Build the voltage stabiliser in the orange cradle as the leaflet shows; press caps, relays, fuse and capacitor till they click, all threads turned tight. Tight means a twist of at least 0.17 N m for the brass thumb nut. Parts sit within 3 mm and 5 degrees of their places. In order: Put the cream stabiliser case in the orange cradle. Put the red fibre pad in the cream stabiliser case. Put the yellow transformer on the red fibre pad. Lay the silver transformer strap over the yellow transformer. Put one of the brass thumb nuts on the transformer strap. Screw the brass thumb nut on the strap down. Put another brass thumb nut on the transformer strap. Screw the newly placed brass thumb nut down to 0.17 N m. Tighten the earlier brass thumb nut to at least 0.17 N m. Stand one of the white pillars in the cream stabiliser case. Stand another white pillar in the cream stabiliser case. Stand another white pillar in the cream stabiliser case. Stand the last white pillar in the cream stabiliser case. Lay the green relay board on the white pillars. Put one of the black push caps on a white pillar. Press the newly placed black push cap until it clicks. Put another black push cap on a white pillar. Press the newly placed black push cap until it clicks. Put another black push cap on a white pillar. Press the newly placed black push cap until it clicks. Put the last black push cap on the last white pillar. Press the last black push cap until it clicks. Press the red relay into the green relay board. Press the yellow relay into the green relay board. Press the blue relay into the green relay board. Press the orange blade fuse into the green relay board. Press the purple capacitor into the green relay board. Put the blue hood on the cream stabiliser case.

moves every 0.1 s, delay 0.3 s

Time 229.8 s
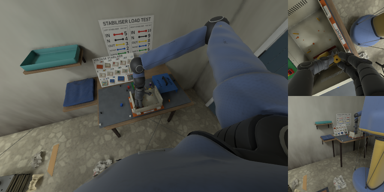C553 R492672361500600500473500404010t500482676i515515677m485514678e587548387 E483553

R499498499501476500500t500497500i500503500m500503500
R499498499500465500500t500497500i500503500m500504500
R499497499500457500500t500494500i500506500m500510500e500492500
R500497499500453500500t500496500i500506499m500510499
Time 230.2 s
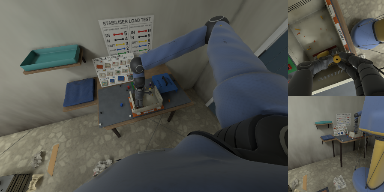C553 R491672361500600500487500401015t500480676i515518678m485516678e587548387 E483553

R499497498500452500500
R499499497500451500500i500502500m500502500e500496499
R499497498500451500500m500499501
R499497498500451500500t500499501e500492500
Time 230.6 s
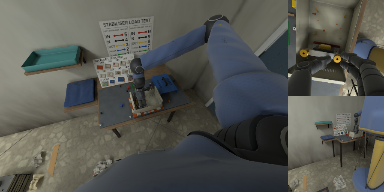C553 R491673361500600500549500413028t500474676i515524678m485525678e586547387 E483553

R499497498500451500500i500499500
R499499497500451500500
R500501497500452500500e500497499
R500498498500451501500
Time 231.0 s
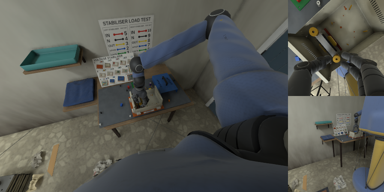C553 R491671361500600500595500467029t500474677i515526678m485526679e584543387 E483553

R500499498500451501500e500494498
R500499498500451500500
R499500498500451500500
R500500498500452500500e500495500
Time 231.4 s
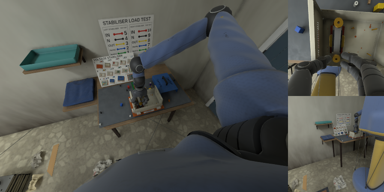C553 R491670360499600500593501538028t500474677i515525678m485525679e584539387 E483553

R501501498500451500500
R500500498500451500500
R500501498500457500500
R500499499500475500500
